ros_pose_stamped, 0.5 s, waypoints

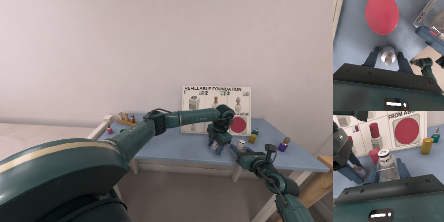R 634 96 798, 68 71 -21, 72 -69 0, 44. L 571 183 773, 0 1 -100, -44 -90 -1, 52. Base. Head 44 28. Camera 94 64 1211, 63 62 -46, 70 -71 0
right_pose: {position: {x: 0.6335, y: 0.0955, z: 0.7983}, orientation: {x: -0.715, y: -0.305, z: -0.578, w: 0.248}}
right_gripper: {position: 0.0437}
left_pose: {position: {x: 0.5714, y: 0.1827, z: 0.7734}, orientation: {x: -0.974, y: 0.225, z: -0.001, w: 0.003}}
left_gripper: {position: 0.0518}
base: {forward: 0.0000, left: 0.0000, turn_left: 0.000}
head: {pan: 0.776, tilt: 0.480}

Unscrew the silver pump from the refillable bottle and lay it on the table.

right_pose: {position: {x: 0.6335, y: 0.0954, z: 0.7980}, orientation: {x: -0.716, y: -0.305, z: -0.577, w: 0.248}}
right_gripper: {position: 0.0205}
left_pose: {position: {x: 0.5718, y: 0.1823, z: 0.7883}, orientation: {x: -0.975, y: 0.224, z: -0.011, w: 0.002}}
base: {forward: 0.0000, left: 0.0002, turn_left: 0.000}
